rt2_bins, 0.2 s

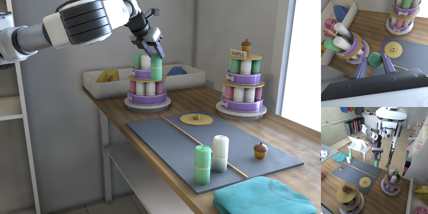R 787 -58 274, 64 15 -75, 24 -97 1, 40. Base. Camera 33 -964 449, 62 72 -31, 76 -65 0

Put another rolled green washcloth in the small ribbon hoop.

0 147 152 147 128 128 131 185 128 128 128
